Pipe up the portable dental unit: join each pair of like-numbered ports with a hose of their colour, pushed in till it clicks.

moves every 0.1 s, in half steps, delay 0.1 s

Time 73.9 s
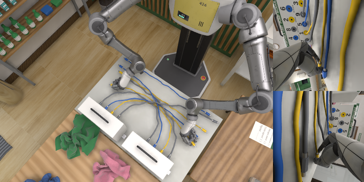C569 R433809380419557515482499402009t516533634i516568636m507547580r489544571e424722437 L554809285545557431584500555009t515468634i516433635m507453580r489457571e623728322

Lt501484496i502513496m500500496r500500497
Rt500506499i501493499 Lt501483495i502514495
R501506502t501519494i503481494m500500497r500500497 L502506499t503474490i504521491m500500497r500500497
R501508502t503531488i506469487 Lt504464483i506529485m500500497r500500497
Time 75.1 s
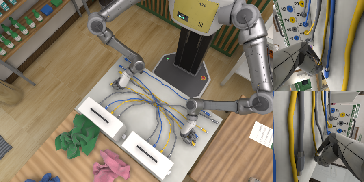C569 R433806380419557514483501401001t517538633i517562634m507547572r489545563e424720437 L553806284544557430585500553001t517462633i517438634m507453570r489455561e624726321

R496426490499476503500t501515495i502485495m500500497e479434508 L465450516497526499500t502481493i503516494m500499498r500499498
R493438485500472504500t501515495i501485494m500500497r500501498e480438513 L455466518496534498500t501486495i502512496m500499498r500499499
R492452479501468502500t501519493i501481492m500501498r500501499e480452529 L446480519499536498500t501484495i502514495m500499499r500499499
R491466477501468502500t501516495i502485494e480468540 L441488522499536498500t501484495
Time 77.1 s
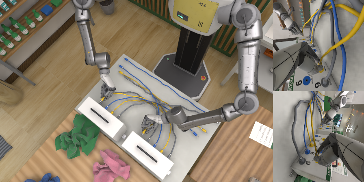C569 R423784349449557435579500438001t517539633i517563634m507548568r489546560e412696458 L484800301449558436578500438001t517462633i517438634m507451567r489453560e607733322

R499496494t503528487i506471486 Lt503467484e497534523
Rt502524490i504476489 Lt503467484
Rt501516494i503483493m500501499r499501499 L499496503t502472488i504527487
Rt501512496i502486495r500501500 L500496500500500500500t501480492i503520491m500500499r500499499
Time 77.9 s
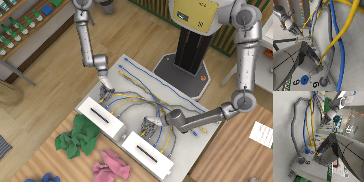C569 R422785347450558435580501440002t517538633i518564635m507549567r489547560e413695455 L483801299448557436578500437003t516463633i518438634m507451567r489453559e608742328

R505498501 L502498503t501485495
Lt501485495
R505498501 Lt501485496
Lt501485496
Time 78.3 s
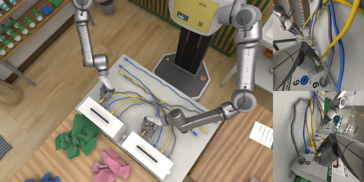C569 R422785347450558435580501440002t517538633i518564635m507549567r489547560e413695455 L483801299448557436578500437003t516463633i518438634m507451567r489453560e608742328

Lt501485495i501512496
L501496502t501485495
R504496495 L495496499t501485495
R503496489 L490496495t501485495
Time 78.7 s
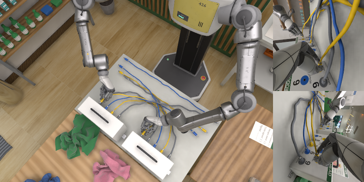C569 R422785347450558435580501440002t517538633i518564635m507549567r489547560e413695455 L483801299448557436578500437003t516463634i517437634m507451567r489453560e608742328

R502496487 L489498493t501485495
R499498491 L492498495t501485495
R499498494 L495496496t501485495
R500498496 L495496496t501485495
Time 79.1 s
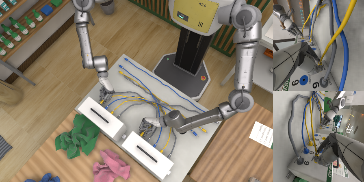C569 R421785344450558435580501439002t517538633i518564635m507549567r489547560e413695453 L481801298448557437578500437003t516463634i517437634m507451567r489453560e606743328

R499496494t502513496i501484494m500499501 L495496496t501485495
R497496495t502516495i502480492 L495498496t501483494i502515494
R497498495t503520493i504477490 Lt502479492i504519492
Rt503524490i505474487 L498498497t502475490i504522490
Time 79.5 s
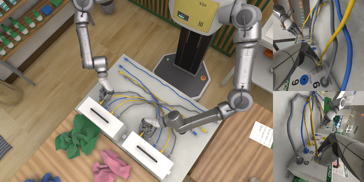C569 R421784344450558435580501440001t517539633i517564635m507548567r489547560e413694452 L480801297448557437578500437002t516463634i517437634m507451567r489453560e604744329

Rt504527488i503470484 Lt503472488i505525488
Rt505531485i496468481 Lt503469486i503529485
Rt506532485i503467482 Lt504467484i503531483
Rt506532484i505469483 Lt504467484i506531484
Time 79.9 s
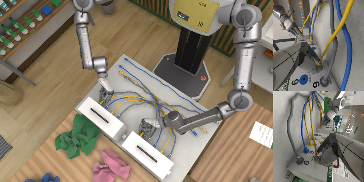C569 R421785343450558435580501440001t517538633i519562634m507548568r489547560e413694451 L480801297448557436578500437001t517462633i518438634m507451568r489453560e604744329

Lt504467484
Lt504467485
Lt504468485
Lt504468485
Lt504467485
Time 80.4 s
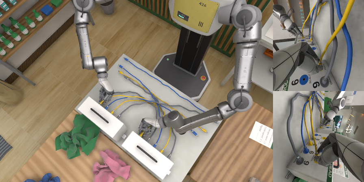C569 R421785343451558435580501440001t517538633i518562634m507548568r489547560e414694451 L480801297448557437578500437001t517462633i517438634m507451568r489453560e604744329

Lt504467485
Lt504467485
Lt503468485
Lt503468485
R495496499 Lt503467485
Lt503467485
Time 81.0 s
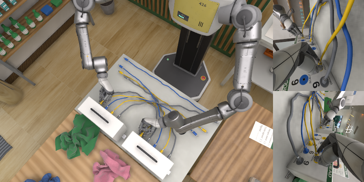C569 R421785343451558435580501440001t517538633i518562634m507548568r489547560e413694451 L480801297448557437578500437001t517462633i517438634m507451568r489453560e604744329

R493496497 Lt503467485
Lt503468485
Lt503468485
Lt503468485
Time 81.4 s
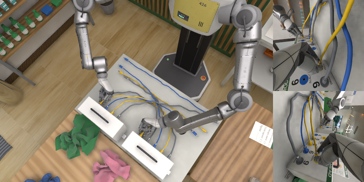C569 R421784343451558435580500440001t517538633i518562634m507548568r489547560e414693450 L480801297448557437578500437001t517462633i517438634m507451568r489453560e604744329

L498498497t503467485
R491496496 L495496491t503467485
R487496494 L492496486t503468485
R484496489 L488496484t503468485
R482496485 L488498484t503468485
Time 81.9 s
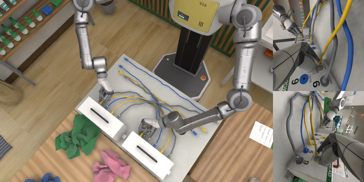C569 R421784343451558435580500440001t517539633i518562634m507548568r489547560e414693450 L480800296448558437578501437001t517462633i517438634m507451568r489453560e604745330

R486496488 L489496481t503468485
R484496486 L489494481t504467484i506530485
R484498486t503531485 L487496482t504467484
R486500485t503531485i506468484 L485498483t504467484i506530484
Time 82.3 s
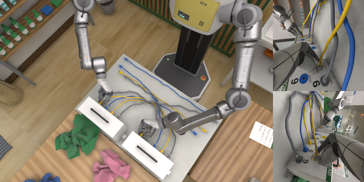C569 R420784342451558435580501440000t517539632i518563634m507548568r489547560e414692447 L479800296448558437577501437001t517461633i517437634m507451568r489453560e602746330

R485500483t503531485 L485500483t504467484
R483500484t503531485 L486500481t504467484
Rt503531485 Lt504467484
R484498486t503531485 L492496486t504467484
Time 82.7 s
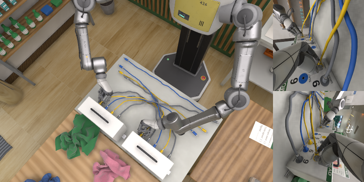C569 R420784342451558435580501440000t517539632i518563634m507548568r489547560e414692447 L479801295448558437578500437001t517462633i518438634m507451568r489453560e601747331

R492498495t503531485 L498496497t504467484
R499498503t503531485 L505496504t504467484
R499498503t503531485 L505498504t504467484
Rt503531485 Lt504467484
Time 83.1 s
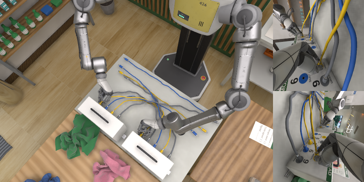C569 R420784342451558435580501440000t517539632i518563634m507548568r489547560e414692449 L479801295448558437578500437001t517461633i518437634m507451568r489453560e602746330

Rt503531485 L504496502t504467484
Rt503531485i506468483 Lt503471487i505527487
Rt502522491i504476490 Lt504467484i506531484
R499498503t501507498i501493498 Lt504467484
R502498503498502501500t500499500i500501500 Lt504467484
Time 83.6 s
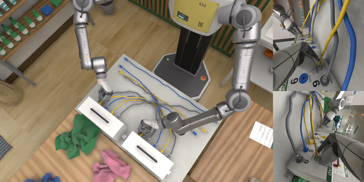C569 R420784343451558435580501440001t517539633i518563635m507548568r489547560e414693450 L479801295448557436578500437001t517461633i517437634m507451568r489453560e603745330

R508500509497504499500 Lt504467484
R512500516 Lt504467484
R517502520t500499500i500500499 Lt504467484
R520502521t500499500 Lt504467484
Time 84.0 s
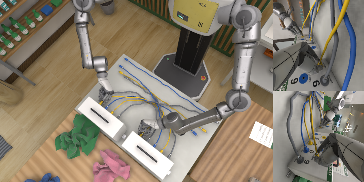C569 R420784344450558435579500438003t517538633i517567635m507548568r489547560e413696453 L479801295448557436578500437001t517461633i517437634m507451568r489453560e603745330

R514500515 Lt504467484
R509498506t500499500m500500501r500499501 Lt503467484
Rt499498501i499501501m500499505r500498504 Lt503467484
Rr500498505 Lt503467484
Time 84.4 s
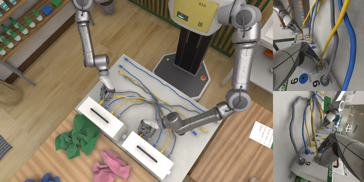C569 R422785347450557435579499438004t516537633i517566634m507548568r489547561e413697457 L479801295448557436578500437001t517461633i517437634m507451568r489453560e603745330

Rt499497501r500499506 Lt503467484
Ri500501501m500500508r500498508 Lt503467484
R505498501t500502501i500498501m499500508 Lt503467484
R509498499t500504500i500495500 Lt503467484
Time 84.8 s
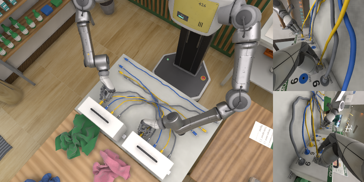C569 R423785347450557435579499438007t516534634i517568636m507547576r489544569e413697457 L479801295448557436578500437001t517461633i517437634m507451568r489453560e603745330

Rt501504500i501493499 Lt503467484
Rt501505500i501493500m500500501 Lt503467484
Ri501495500 Lt503467484
Rt500503500i500495500 Lt503467484
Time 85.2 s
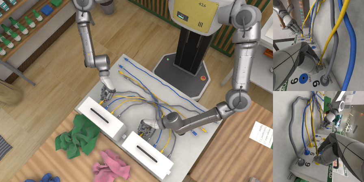C569 R423785346450557435579499438000t516538634i517562636m506547580r489543571e413698457 L479801295448557436578500437001t517461633i517437634m507451568r489453560e603745330

Rt501504500i500498499 Lt503467484
R503496501t500506498i501492497m500500499 Lt503467484
R501496497t502514495i503484494m500500497r500500497 Lt503467484
R497496495t501514495i503482494 Lt503467484
R490494492t501515494i503482493m500500496r500500497 Lt503467484
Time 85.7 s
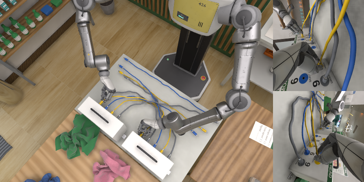C569 R423785346450557435579499438000t517541634i517560636m507547579r489543571e413698456 L479801295448557436578500437001t517461633i517437634m507451568r489453560e603745330

R487492489t502518493i504479492m500500497r500500497 Lt503467484
R485490483t502522492i504477490m500500497r500500497 Lt503467484
R484492482t503525490i505474488m500500497r500500497 Lt503467484
R483494480499502503500t503527488i506472486m500500497r500501497 Lt503467484
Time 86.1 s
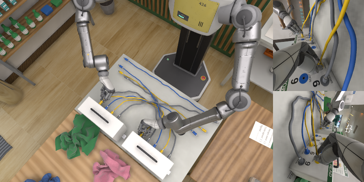C569 R422785346450558435579499439000t517541634i517558636m507547575r489543567e413696455 L479800295448557436578500437001t517461633i517437634m507451568r489453560e603746330

R484496477t504529487i506469484m500500497r500501497 L502498503t503467484
Rt503529487m500500497r500501497 Lt503467484
Rt503529487m500500497r500501497 Lt503467484
Rt503529487m500500497 Lt503467484
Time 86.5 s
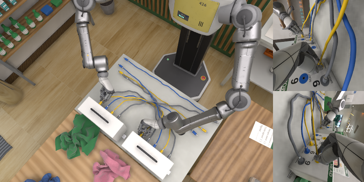C569 R421785345450558436579500439000t517542634i518558636m507547572r489544563e413696453 L479800295448557436578500437001t517461633i517437634m507451568r489453560e603746330

Rt503529487m500501497r500501498 Lt503467484
Rt503529487r500502499 Lt503467484
R496494493t503529487 Lt503467484
R507494507t503529487 Lt503467484
R512494512t503529487 Lt503467484
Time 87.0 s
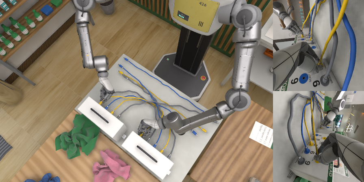C569 R421785345450558436579500439000t517542634i518558636m507548568r489546560e413696454 L479800295448557436578500437001t517461633i517437634m507451568r489453560e603746330

Rt503529487 Lt502471487i505528487
Rt503529487 Lt503469486i506530485
Rt503529487 Lt503467484i506531483
Rt503529487 Lt502472487i505527486
